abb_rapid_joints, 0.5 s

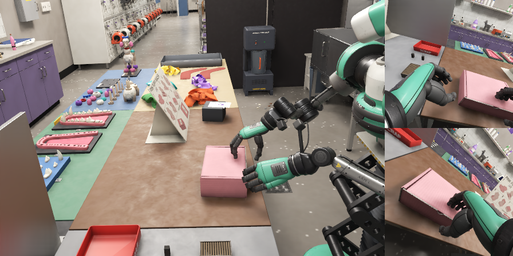R joints 44 22 -54 117 6 -94 59, 492 -18 887, 14 1 -99, 99 -2 14, 60, tips 15 9 124, 21 85 125, 4 85 125, -13 84 121, -27 87 110. L joints -4 53 -2 135 30 -48 88, 483 187 937, 38 -67 -64, -89 -46 -4, 30, tips 15 -24 125, 21 -69 126, 4 -69 125, -13 -69 121, -27 -72 109. Torso joints 239. Base. Camera 564 1059 1476, 10 -91 -40, -99 -9 -5
T_ROB_R: MoveAbsJ [44.3,22.0,-54.1,116.6,5.9,-94.1,58.7], vmax, fine, tool0;
T_ROB_R: g_MoveTo 60.4;
T_ROB_R: Set_thumb [15.0,9.1,124.2];
T_ROB_R: Set_index [20.5,84.6,125.3];
T_ROB_R: Set_middle [4.3,84.5,125.5];
T_ROB_R: Set_ring [-12.5,84.4,121.5];
T_ROB_R: Set_little [-27.4,87.4,109.5];
T_ROB_L: MoveAbsJ [-3.5,53.5,-2.5,135.2,29.6,-48.0,88.3], vmax, fine, tool0;
T_ROB_L: g_MoveTo 30.3;
T_ROB_L: Set_thumb [14.8,-24.1,124.7];
T_ROB_L: Set_index [21.3,-69.4,125.5];
T_ROB_L: Set_middle [4.0,-69.4,125.3];
T_ROB_L: Set_ring [-12.8,-69.4,121.2];
T_ROB_L: Set_little [-27.1,-71.9,109.3];
Set_torso [238.8];
Set_base [0.0,0.0,0.0];

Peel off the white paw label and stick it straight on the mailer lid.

T_ROB_R: MoveAbsJ [29.5,8.3,-39.7,116.4,-8.7,-93.8,41.0], vmax, fine, tool0;
T_ROB_R: g_MoveTo 60.8;
T_ROB_R: Set_thumb [15.1,9.1,124.2];
T_ROB_R: Set_index [20.5,84.5,125.3];
T_ROB_R: Set_middle [4.1,84.9,125.2];
T_ROB_L: MoveAbsJ [-3.4,53.4,-2.6,135.1,29.5,-48.1,88.3], vmax, fine, tool0;
T_ROB_L: g_MoveTo 30.2;
T_ROB_L: Set_thumb [15.0,-24.2,124.8];
T_ROB_L: Set_index [21.4,-69.8,125.5];
T_ROB_L: Set_middle [4.1,-69.8,125.3];
T_ROB_L: Set_ring [-12.7,-69.4,121.2];
T_ROB_L: Set_little [-27.1,-72.1,109.4];
Set_base [0.1,-0.1,0.0];
